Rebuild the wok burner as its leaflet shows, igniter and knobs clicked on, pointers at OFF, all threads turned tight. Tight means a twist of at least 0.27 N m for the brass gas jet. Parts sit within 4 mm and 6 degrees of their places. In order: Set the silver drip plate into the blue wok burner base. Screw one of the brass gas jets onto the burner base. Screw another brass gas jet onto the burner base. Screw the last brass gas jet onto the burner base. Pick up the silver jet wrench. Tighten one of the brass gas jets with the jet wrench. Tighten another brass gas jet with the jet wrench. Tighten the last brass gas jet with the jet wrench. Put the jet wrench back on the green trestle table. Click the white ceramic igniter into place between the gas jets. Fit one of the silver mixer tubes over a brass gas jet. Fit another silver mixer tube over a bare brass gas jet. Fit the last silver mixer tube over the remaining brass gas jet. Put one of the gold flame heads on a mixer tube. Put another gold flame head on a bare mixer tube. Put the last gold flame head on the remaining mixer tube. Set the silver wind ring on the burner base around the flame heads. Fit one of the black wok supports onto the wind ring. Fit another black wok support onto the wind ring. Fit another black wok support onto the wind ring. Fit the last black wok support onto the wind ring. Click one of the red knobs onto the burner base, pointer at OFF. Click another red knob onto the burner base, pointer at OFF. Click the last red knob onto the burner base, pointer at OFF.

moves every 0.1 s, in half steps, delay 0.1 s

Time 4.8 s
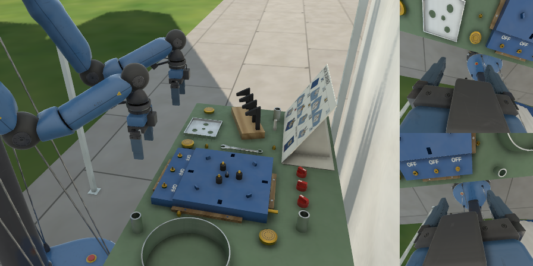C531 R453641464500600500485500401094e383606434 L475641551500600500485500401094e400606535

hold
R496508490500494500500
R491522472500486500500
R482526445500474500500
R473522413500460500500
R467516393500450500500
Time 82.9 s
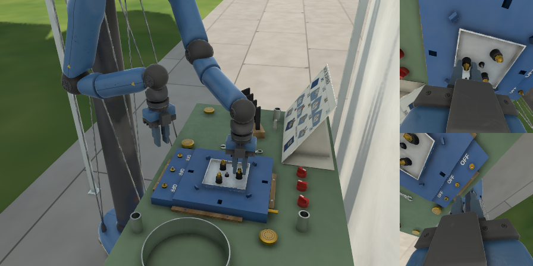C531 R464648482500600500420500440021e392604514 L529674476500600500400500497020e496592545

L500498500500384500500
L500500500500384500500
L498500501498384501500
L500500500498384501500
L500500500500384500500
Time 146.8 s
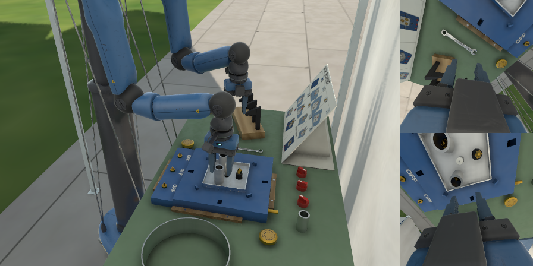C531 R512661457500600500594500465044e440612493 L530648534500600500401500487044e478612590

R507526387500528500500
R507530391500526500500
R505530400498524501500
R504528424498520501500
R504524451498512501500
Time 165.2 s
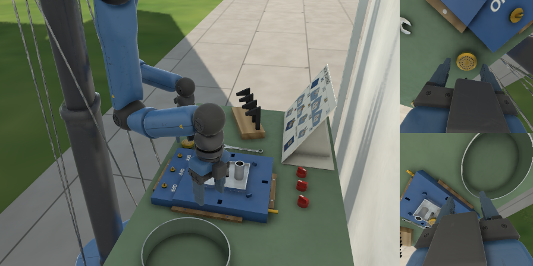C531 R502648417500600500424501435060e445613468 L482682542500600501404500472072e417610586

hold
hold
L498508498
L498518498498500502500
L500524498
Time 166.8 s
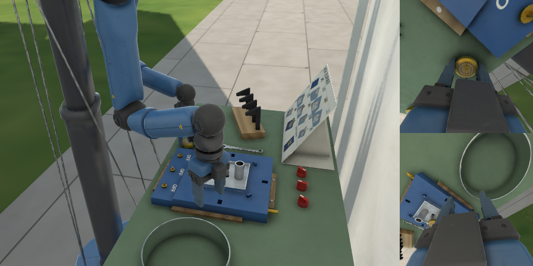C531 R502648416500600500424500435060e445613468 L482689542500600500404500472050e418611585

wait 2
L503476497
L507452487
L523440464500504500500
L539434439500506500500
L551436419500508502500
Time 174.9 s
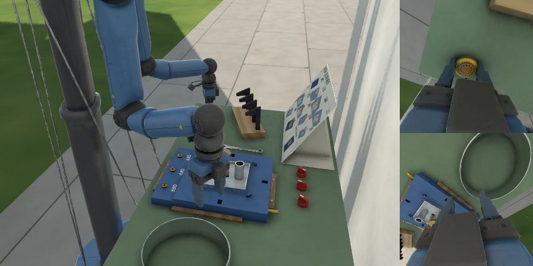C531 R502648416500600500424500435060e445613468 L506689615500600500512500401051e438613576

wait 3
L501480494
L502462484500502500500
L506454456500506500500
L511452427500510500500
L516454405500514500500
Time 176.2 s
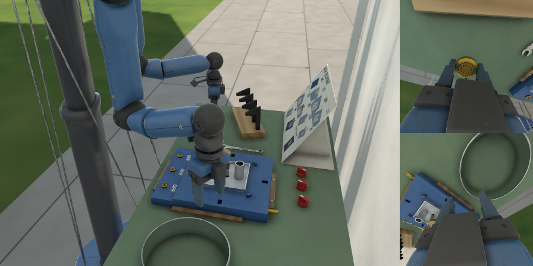C531 R502648416500600500424500435060e445613468 L512670578500600501493501400050e432613574

L518472385498516500500
L521474384498516502500
L521474382498518502500
L521474384498518500500
L521476384500516500500
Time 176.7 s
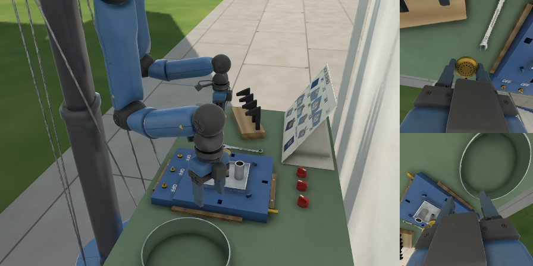C531 R502648416500600500424500435060e445613468 L517663547500600500477500403050e443612571

L521476384500516500500
L521476382498518500500
L519480381498518500500
L519482381498516500500
L521484382498516500500
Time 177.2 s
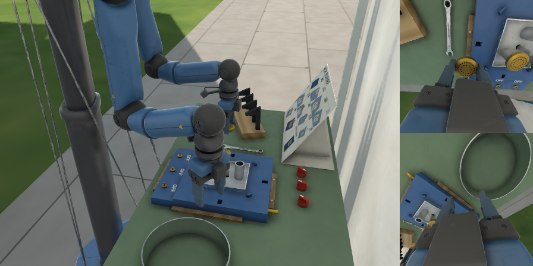C531 R502648416500600500424500435060e445613468 L522657514500600501462501408050e458608557

L521488382498518502500
L521492382500518500500
L519502390500516500500
L516512405498514500500
L511522435
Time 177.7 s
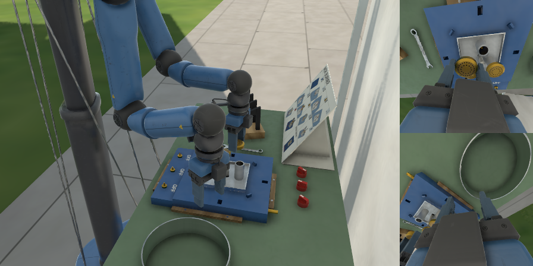C531 R502648416500600500424500435060e445613468 L527657483500600501448501415050e471596537

L508528467498504500500
L503518488
L500504498
hold
hold
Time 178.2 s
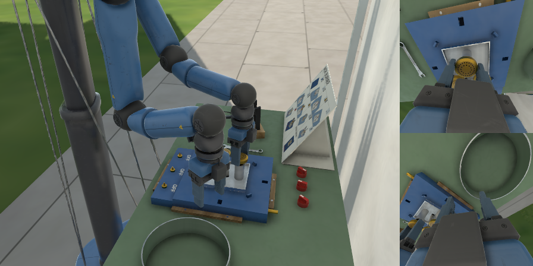C531 R502648416500600500424500435060e445613468 L528661476500600500445500416050e473594533

L502504498
L502510498
L500512500
L500514502
L500512500
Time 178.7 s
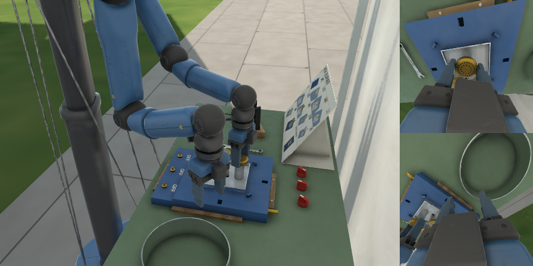C531 R502648416500600500424500435060e445613468 L529664476500600500445500416050e474593533

L500508500
hold
hold
hold
L500500500500502500510
hold
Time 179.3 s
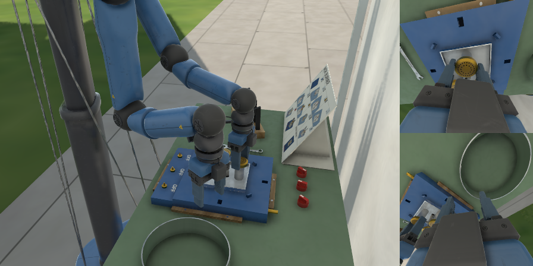C531 R502648416500600500424500435060e445613468 L529665476500600500445500417050e474593533

hold
hold
hold
hold
hold
hold
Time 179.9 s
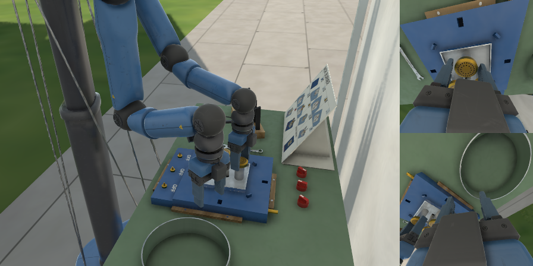C531 R502648416500600500424500435060e445613468 L529665476500600500444500417060e474593533

R499524506500488500500 L497478505500494500500
R499554512500476500469 L495456513500486500500
R498580516500468500500 L483450539500460500500
R500590518500466500500 L468454567500432500500
R499578514500476500500 L458466587500412500500
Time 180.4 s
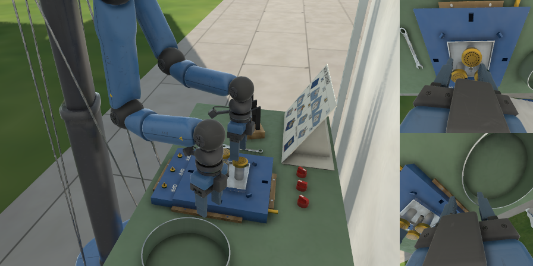C531 R502665419500600500440500420036e441613471 L525655484500600500472500404060e468600541

R498556508500488500500 L455476598500400500500
R500530502 L452484602502394500500
L452490602502392502500
L452492602500394502500
L452492602502394500500
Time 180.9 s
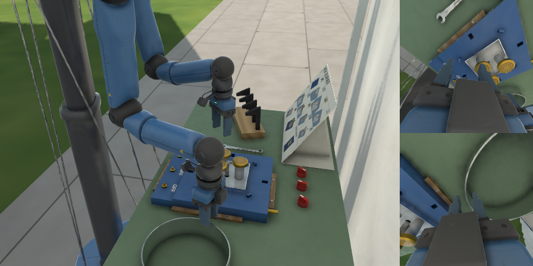C531 R502673420499600500444500417029e441613471 L514651509500600499557499418060e455609557

L452492604502394500500
L452494604502394502500
L452494602500394502500
L452492602502392500500
L450492601502394500500
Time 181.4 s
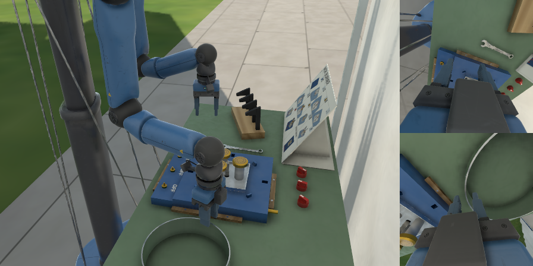C531 R502672420500600500444500417029e441613471 L500649537500600499600500505060e436613573

L452494602502394500500
L453496598502396500500
L456498593502404500500
L465502572502424500500
L476506550502448500500
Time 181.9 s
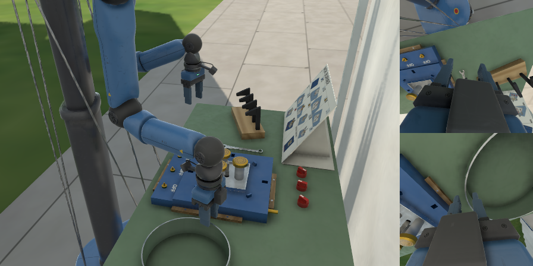C531 R502672420500600500444500417029e441613471 L487647565500600500549500587060e411610578

L490504526502472500500
hold
L500500500
hold
R500502502
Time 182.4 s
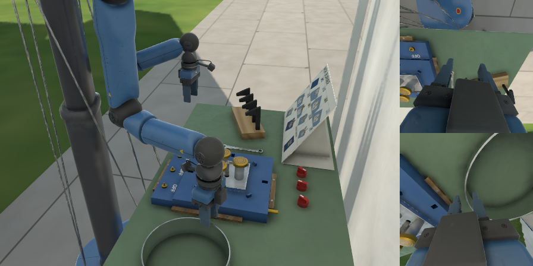C531 R502672420499600500444500417029e441612471 L486648568500600500538500593060e409609577

R500512502
R502524500500498498500
R502532498
R502536498
R500538500
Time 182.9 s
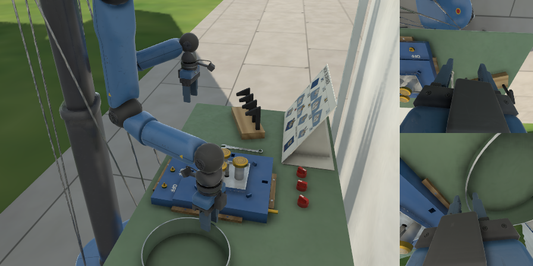C531 R502678420500600500445500416029e441613471 L486648568500600500538500592060e409609577

R500538500
R500536500
R500534500
R500524500
R500514500
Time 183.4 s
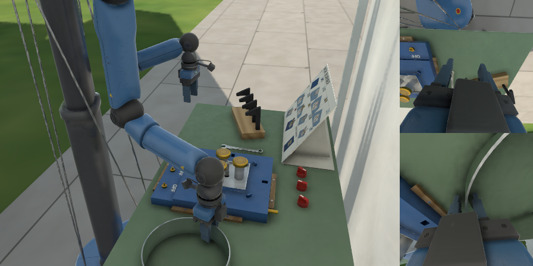C531 R503689420500600500445500416029e442613470 L486648568500600500538500592060e409609577

hold
hold
R498498502498500500470
hold
R500500500
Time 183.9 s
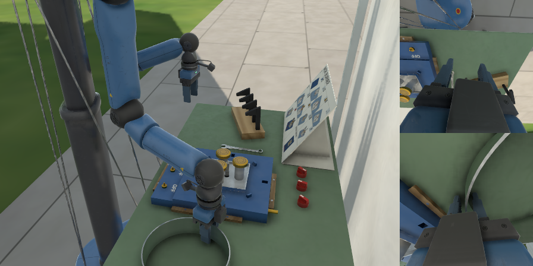C531 R502690420500600500445500416021e442613470 L486648568500600500538500592060e409609577

hold
hold
hold
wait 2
R502476502500496500500
R502452509500492500500
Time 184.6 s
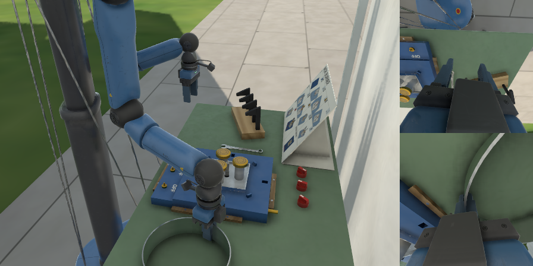C531 R502688421501600501446502416006e442613471 L486648568500600500538500592060e409609577

R503432523496476501500
R506422545495460503500
R507426557495448503500
R510438562498442502500
R510450562498442502500
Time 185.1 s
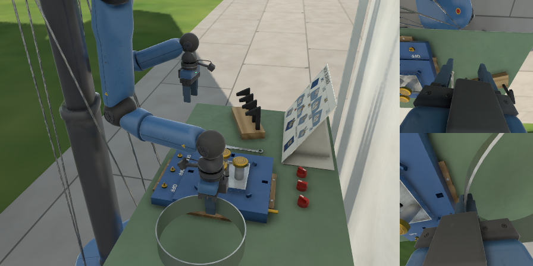C531 R504670433501600501482501402006e435612473 L486648568500600500538500592060e409609577

R511454560496442501500
R508458561496442501500 L500500500
R508460563498442500500
R504462564498442500500
R497462565496442499500
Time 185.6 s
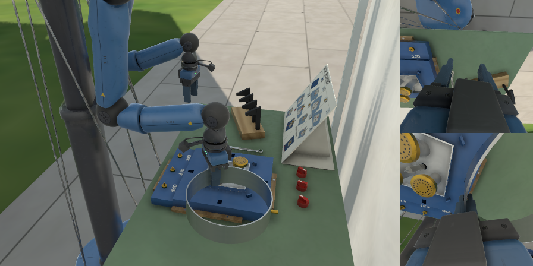C531 R507661449500600502533502406006e431611472 L486648568500600500538500592060e409609577

R492466564497442497500
R486470562497442497500
R480476559497442497500
R474484558499442496500
R467494554499442496500
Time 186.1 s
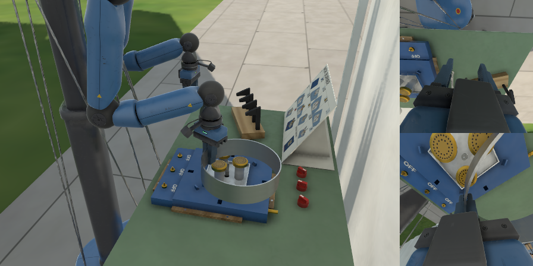C531 R503654466499600501579502439006e426610467 L486648568500600500538500592060e409609577

R462504549499444496500
R462520542499448496500
R463540535499454496500
R469562526499464496500
R478574517499476496500
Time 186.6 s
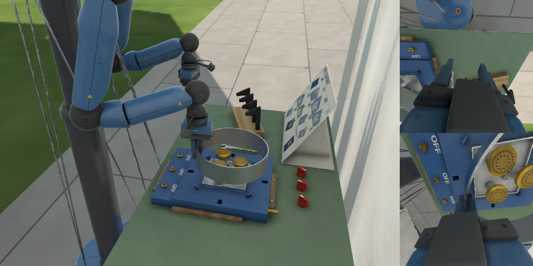C531 R492663479498600500599502488006e416607459 L486648568500600500538500592060e409609577

R488566509499488494500
R497550503501496494500
R500524500
R500504500499500494500
hold
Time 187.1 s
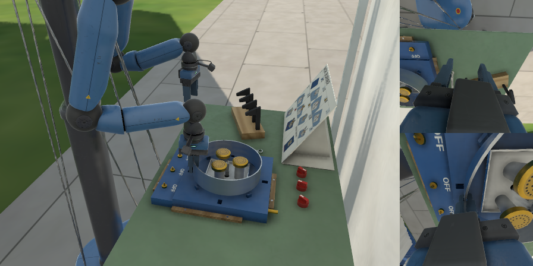C531 R490675480497600501600503494006e415607458 L486648568500600500538500592060e409609577

hold
R502500498500500492500
R504508499498500489500
R504512501
R502514500
